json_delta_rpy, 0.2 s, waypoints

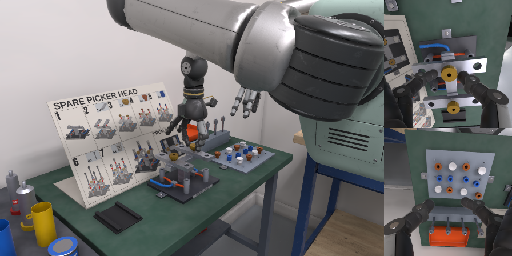R 463 -295 176, 1 0 -100, -14 99 0, 42, tips 0 -32 145, 23 102 130, 0 29 146, -23 102 130. L 497 -17 120, 0 0 -100, -98 18 0, 31, tips 0 25 145, 23 -102 129, 0 -24 146, -23 -103 129. Base. Camera -47 613 463, 62 -71 -33, -75 -66 2

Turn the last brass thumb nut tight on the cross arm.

{"right": {"position": {"x": 0.2, "y": 1.0, "z": 0.3}, "thumb": {"thumb_x": 0.0, "thumb_y": 0.4, "thumb_z": -0.1}, "index": {"index_x": 0.0, "index_y": 1.7, "index_z": -0.9}, "middle": {"middle_x": 0.0, "middle_y": -0.4, "middle_z": 0.3}, "ring": {"ring_x": 0.0, "ring_y": 1.7, "ring_z": -0.9}}, "left": {"position": {"x": -1.0, "y": -1.3, "z": -0.3}, "rotation": {"roll": -0.1, "pitch": -0.1, "yaw": -2.7}, "grip": 0.07, "thumb": {"thumb_x": 0.0, "thumb_y": -5.0, "thumb_z": 0.0}, "index": {"index_x": 0.0, "index_y": 0.9, "index_z": 0.4}, "middle": {"middle_x": 0.0, "middle_y": 5.1, "middle_z": 0.0}, "ring": {"ring_x": 0.0, "ring_y": 0.4, "ring_z": 0.3}}, "base": {"forward": 0.1, "left": -0.4, "turn_left": 0.0}}
